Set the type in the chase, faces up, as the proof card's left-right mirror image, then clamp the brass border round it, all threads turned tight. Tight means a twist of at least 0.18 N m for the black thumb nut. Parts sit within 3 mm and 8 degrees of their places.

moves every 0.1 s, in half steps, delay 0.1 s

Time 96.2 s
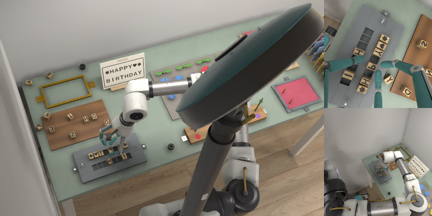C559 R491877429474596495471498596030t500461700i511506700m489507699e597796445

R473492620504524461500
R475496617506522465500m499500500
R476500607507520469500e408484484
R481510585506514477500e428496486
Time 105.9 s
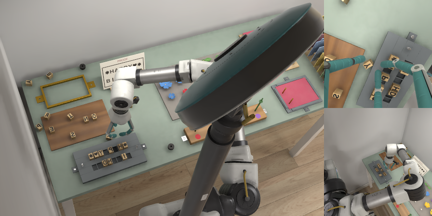C559 R502875442498600500525501403030t500462700i511507699m489507700e589775441

R539500637500518498500
R537504633500516498500
R536512625502514498500
R527524598502512498500
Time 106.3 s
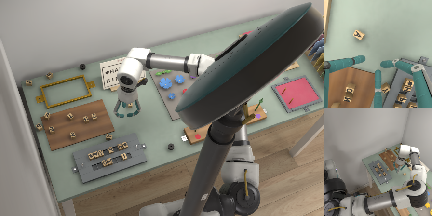C559 R508876464499600499515499401030t500462700i511507699m489507700e592780442

R519532566
R510526533
R504514514
hold
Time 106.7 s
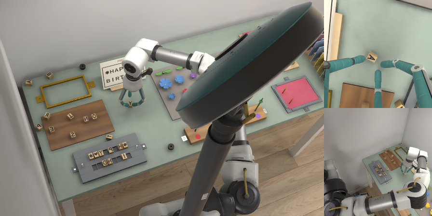C559 R512880475500600499511499401030t500462700i511507699m489507700e592784443

hold
hold
R498510498
R498522498
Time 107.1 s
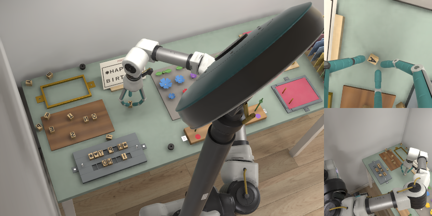C559 R512881476500600500511500401030t500462700i511507699m489507700e592784443

R498532496
R498532496
R500526496
R500518498
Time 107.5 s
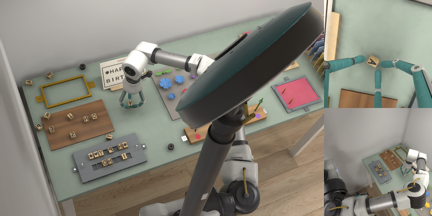C559 R512886476500600500511500401030t500462700i511507699m489507700e591787444

R500510498
hold
hold
hold
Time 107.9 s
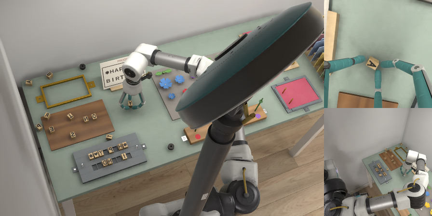C559 R512888476500600500511500401030t500462700i511507699m489507700e591788444

Rt500506500i498498501m503498500
Rt500504501
Rt500504501i497498501m503498500
Rt500504500i496498499m503498499
Rt500506499
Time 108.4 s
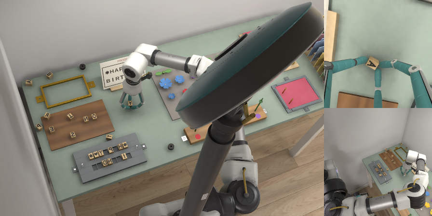C559 R512888476500600500511500401020t500468701i508504700m493504700e591788444

Rt500505500m502499500
Rt500505500i498499500
Ri498497500m503497500
Rt500504499
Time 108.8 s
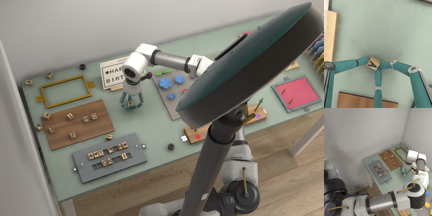C559 R512888476500600500511500401017t500471701i506505700m494505700e591788444

Ri498495499m503495499
Ri497495498m502495498
Ri497495498m501495498
hold
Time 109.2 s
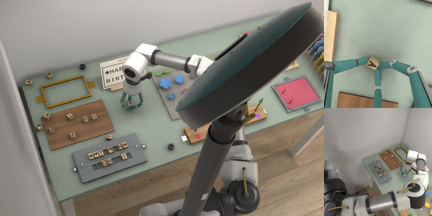C559 R512888476500600500511500401016t500470701i506503700m494503700e591788444

hold
R497474494500492500500e498486498
R495452489500482500500
R487438469500456500500
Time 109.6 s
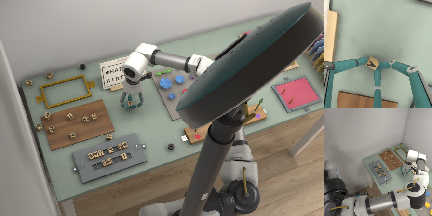C559 R512885475500600500515500401016t500469701i506503700m494503700e591786444

R478440448500432500500
R472454433500412498500
R468468427500404498500
R468480429500402498500
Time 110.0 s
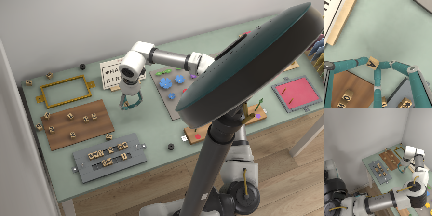C559 R508877466500600500554500416016t500469701i506503700m494503700e591782443

R468488431498400500500
R472494433498400500500e486504500
R473496435498400500500
R475496436498400500500
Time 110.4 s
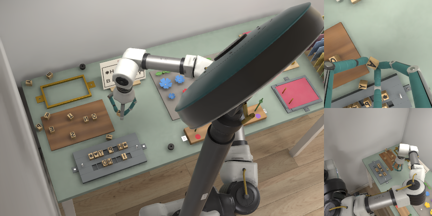C559 R503876456500600500591499458016t500469701i506503700m494503700e588782442

R473498439498400500500
R475500440498400500500
R474498443500400500500
R475498440500400502500
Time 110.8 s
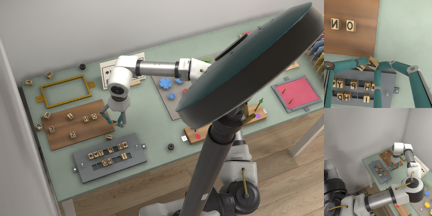C559 R499876446501600499599499513016t500469701i506503700m494503700e585784442

R473498441498400502500e478506498
R475500440498400500500e478508498
R473498441498400500500e470508497
R473498439498400500500
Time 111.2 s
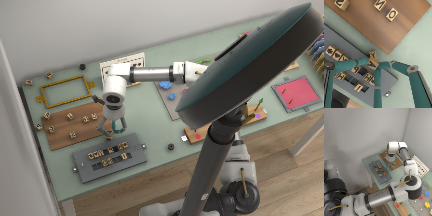C559 R495876437501600499577500564016t500469701i506503700m494503700e581784442

R473498437498400500500
R473498435498400502500
R470498433498400502500
R470498427498400502500
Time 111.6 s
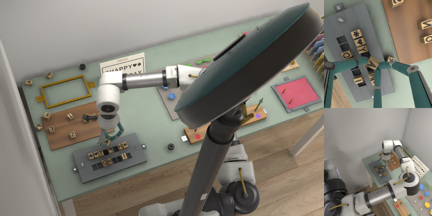C559 R490876427501600498530501595016t500469701i506503700m494503700e576787442

R467500423498400500500
R465504417498406500500e450508487
R465508419500414500500e448508486
R473516437500438502500
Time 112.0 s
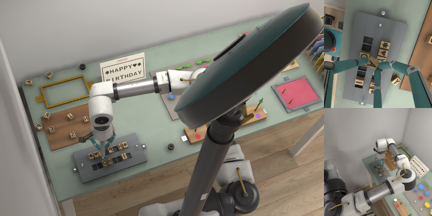C559 R485877415501600498477502597016t500469701i506503700m494503700e568788440

R483524460500464502500
R492522483498484500500
hold
R500504496500498500500
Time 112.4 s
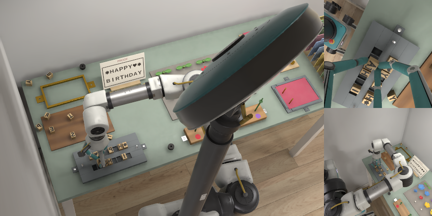C559 R483880410501600498461502592016t500469701i506503700m494503700e564790439

hold
R500498498
hold
hold
R500506498
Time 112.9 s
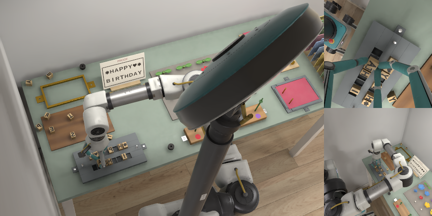C559 R483880410501600498461502592016t500469701i506503700m494503700e565790439

R500516496498498500500
R500522496
R500520498
R498518498
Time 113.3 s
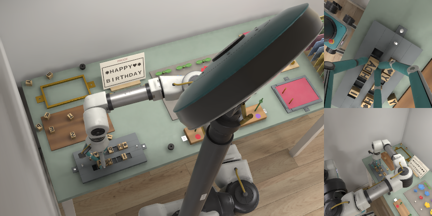C559 R483883410501600497460503592016t500469701i506503700m494503700e565792439

R498516498
R498514496
R500512496
hold
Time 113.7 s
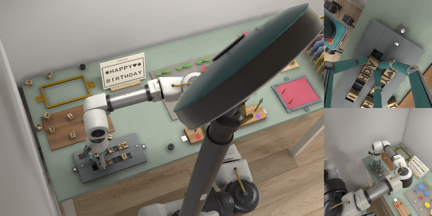C559 R483886410501600497460503592016t500469701i506502700m494502700e564794439

R500504498
hold
hold
hold
Rt500495500i502501500m497501500
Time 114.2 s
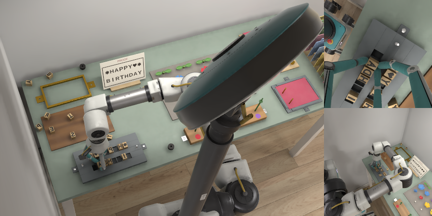C559 R483886410501600497460503592016t500469701i506503700m494502700e564794440

Rm498501499
Rt500495500i502501499m498502499
Rt500497499i502502499m497503500
Rt500498499i503502500
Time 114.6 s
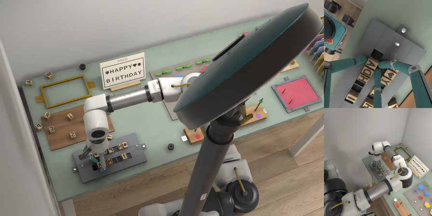C559 R483886410501600497460503592024t500463701i508504699m491504699e564794440

Rt500498499i504503501
hold
Rt500500499
Rt500501500
Rm499501500
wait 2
R498470498
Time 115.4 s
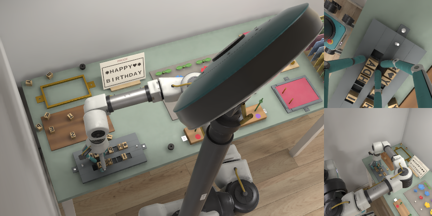C559 R483886410501600497460503592030t500462700i511507699m488506699e564794440

R496442504502504500500
R489426529504512502500
R482432554504518502500
R477464565504518502500
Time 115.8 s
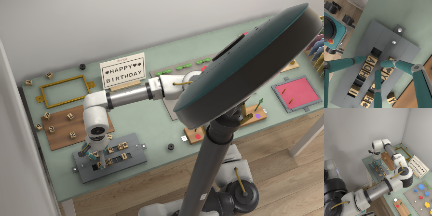C559 R482878412500600499463501593030t500462700i511507700m488506699e565789439

R480494557504514500500
R486510534
hold
hold
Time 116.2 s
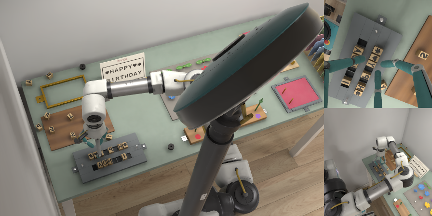C559 R479876421500600500470500596030t500462700i511507700m488507699e565790439

hold
hold
B503498503
B511492512
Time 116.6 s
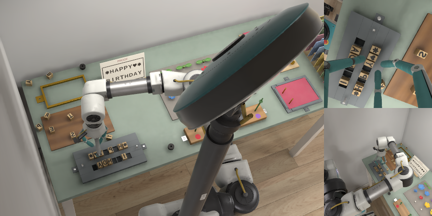C559 R479877421500600501470500595030t500462700i511507700m488506699e564790439

B522484526
R502500504 B533476539
B542470549
B549466556
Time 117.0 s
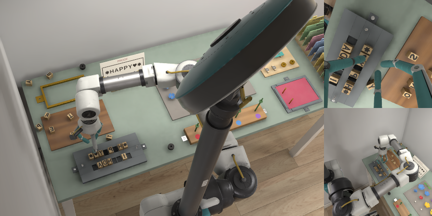C559 R473877428501600501461500592030t500462700i511507699m488506699e557790455

B552465560
B552466559
B549469555
R497498494500500500500 B542473548
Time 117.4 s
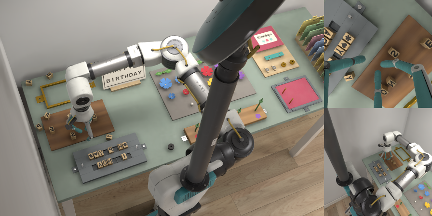C559 R464877439500600500445500584030t500462700i511507700m488506699e541790479

B533478538
B521485525
B510493512
hold
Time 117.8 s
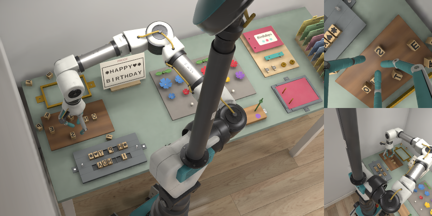C559 R458877443500600500439500579030t500462700i511507700m488507699e531790489

hold
hold
hold
hold
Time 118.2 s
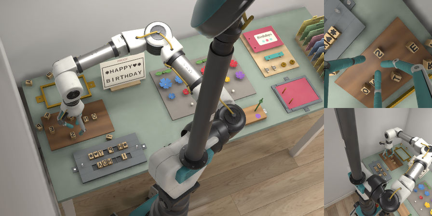C559 R457877442500600500439500579030t500462700i511507700m488506699e532790489

hold
hold
hold
hold
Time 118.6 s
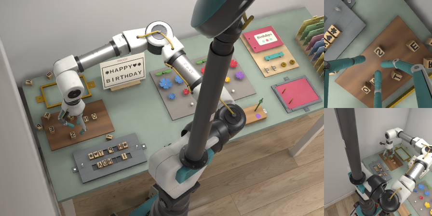C559 R458877443500600500439500579030t500462700i511507700m488506699e532790490

R490498497498526500500
R480498498496552502500
R472500499494578503500
R470500499494592503500
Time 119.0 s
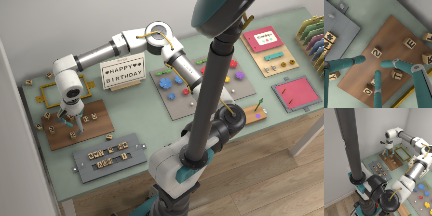C559 R455877443499600499458501591030t500462700i511507700m488506699e531790489

R472500499494600501500
R472498499492602501500
R474498499492602501500
R476498499490602501500e498498498
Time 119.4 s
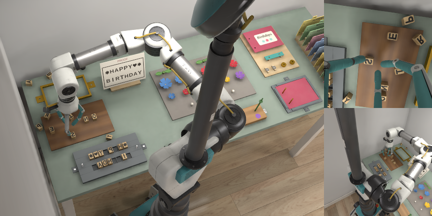C559 R451877443497600495513505599030t500462700i511507700m488506699e530791488

R478500498490604499500e500494498
R478500498490604497500
R478500498490604497500
R478498498487602495500
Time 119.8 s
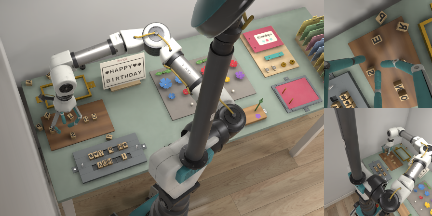C559 R447877443495600492565510575030t500462700i511507700m488506699e530790487

R478498498487602495500
R478500500487602493500
R478500498487602493500
R476500499485604492500
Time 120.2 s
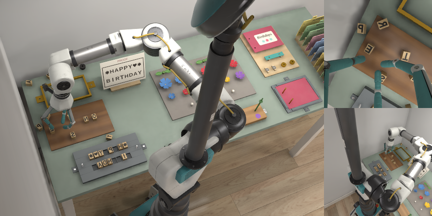C559 R443877443492599488596511527030t500462700i511507700m488506699e529790487

R474498499485604492500
R474500499483602492500
R470500499485598490500e493498491
R466500500485588490500
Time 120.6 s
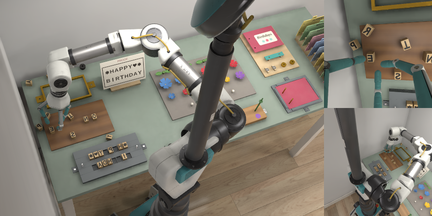C559 R439877443489598485595506469030t500462700i511507700m488507699e528790486

R445500498489566493500
R427504498493542495500
R423512498
R433518497
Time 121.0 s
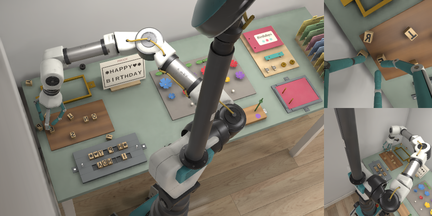C559 R428878443488598483582500442030t500462700i511507700m488507699e522792480

R457516497
hold
hold
hold
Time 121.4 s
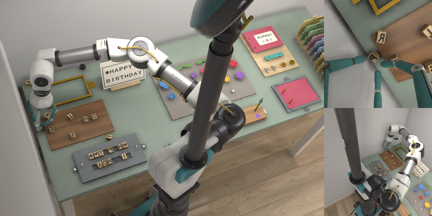C559 R423880443488598483581500441030t500462700i511507700m488507699e518795476

hold
R500512498
R500524498500502502500
R502534496
R502534496
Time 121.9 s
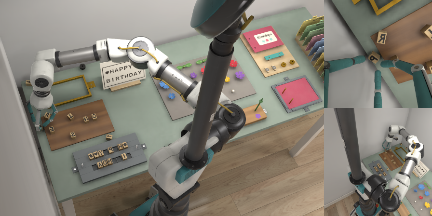C559 R423883443488598483581500441030t500462700i511507700m488507699e518797476

R502528498
R500520498
R500510498
R500504498
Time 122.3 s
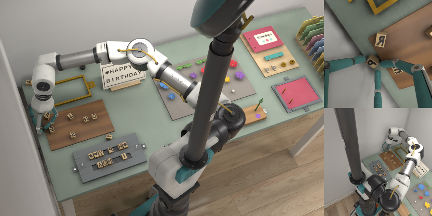C559 R423887443487598483581500441030t500462700i511507700m488507699e518799476

hold
hold
hold
Rt500505500i498499501m502499501
Rt500503501
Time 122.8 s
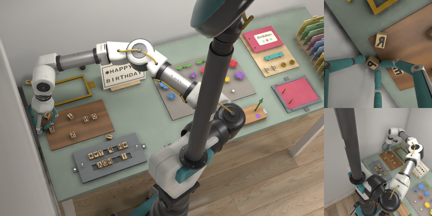C559 R423888443487598483581500441029t500464700i511506700m489506699e518799476

Rt500503501i497498500m502499501
Rt500504500i496498499m504498500
Rt500505500i496498499
Rt500505500m503498499
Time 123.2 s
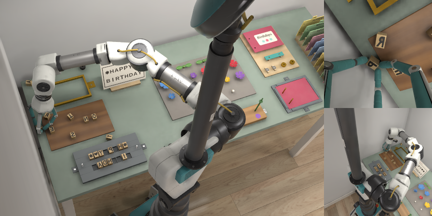C559 R423888443487598483581500441019t500469700i507505700m493504700e518799476

Rt500504500i497498500
Rt500505499i497496499
Ri497495499m503498499
Ri497494498m504498499
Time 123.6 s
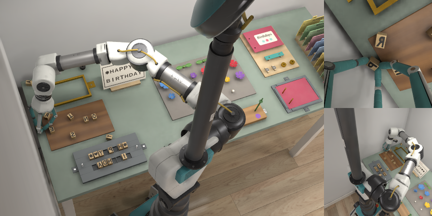C559 R423888443487598483581500441017t500470701i506505700m493504700e518799476

Rt500504500m504497499
Ri497494498
hold
hold
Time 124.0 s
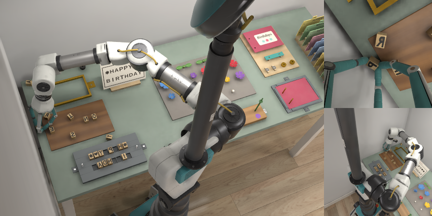C559 R423888443487598483581500441016t500470701i506503700m495503700e518799476

R508470495500502500500
R519444490500506500500
R552428478502512500500
R591436464502518500500
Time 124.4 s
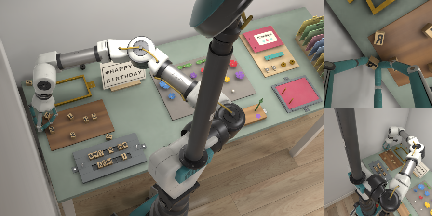C559 R426881442487598484579501439016t500469701i507503700m495503700e520794478

R620456453502524500500
R635474449500530500500e572422550
R641488446500534498500
R643494444500536498500
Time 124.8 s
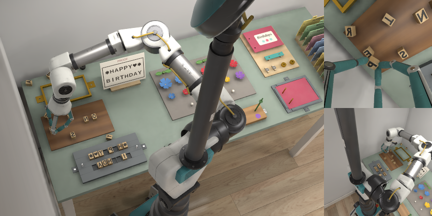C559 R445876435483598487568502427016t500469701i507503700m495503700e532780487

R643498444500536498500
R643500444500536498500
R641500444500534500500
R639500444500532500500
